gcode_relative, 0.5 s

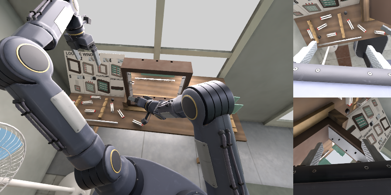R 449 273 125, 33 81 -49, -39 58 71, 85. L 420 500 376, 0 0 -100, 0 -100 0, 110. Base. Camera 42 32 749, 57 24 -78, 39 -92 0

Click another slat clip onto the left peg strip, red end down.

T1 G91 G1 X-20.0 Y-13.3 Z-2.4 A-18.6 B2.1 C-7.8 S85.2
